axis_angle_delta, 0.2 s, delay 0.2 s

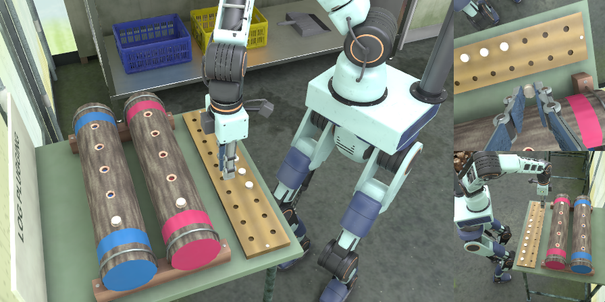R 431 -66 159, 0 0 -100, 40 92 0, 18. Base. Camera 893 420 887, -49 -51 -71, -72 69 0

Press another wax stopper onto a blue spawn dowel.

position: 8.5 -5.1 2.6; rotation: -0.88 -0.42 -0.24 0.2; gripper: 0.0
base: 0.0 0.0 0.0
